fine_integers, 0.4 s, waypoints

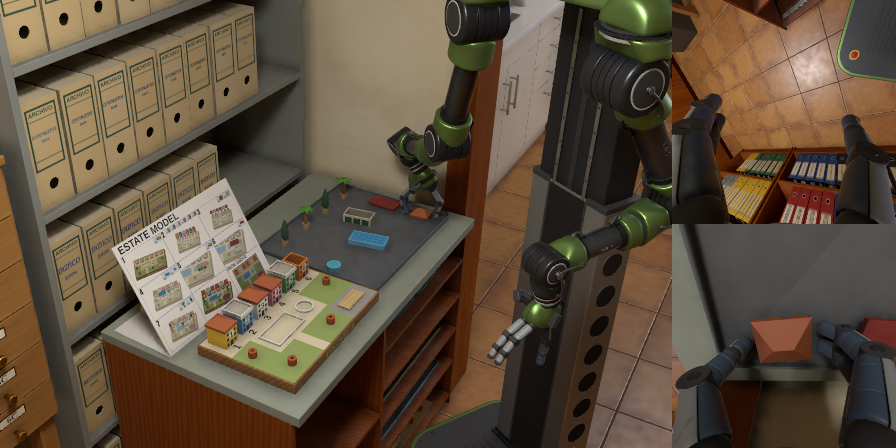R -58 -572 803, 0 0 -100, 59 -81 0, 71, tips 0 -45 145, 12 44 147, -12 44 147. L 235 215 923, 43 0 -90, -90 1 -43, 126, tips 0 75 145, 12 -74 147, -12 -74 147. Base. Camera 1261 1211 2095, -42 -74 -52, -87 49 0
-5831,-57224,80281,29849,9715,11,7133,0,-4474,14528,1152,4371,14675,-1151,4366,14660,23468,21498,92319,-19657,19761,-4459,12610,0,7516,14544,1152,-7405,14655,-1151,-7405,14655,0,0,0

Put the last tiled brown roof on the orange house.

-5819,-57196,80296,29850,9717,15,6128,0,-3947,14533,1152,3915,14678,-1152,3910,14663,23463,21507,92298,-19661,19763,-4466,12610,0,7520,14542,1151,-7410,14652,-1152,-7410,14652,11,5,1
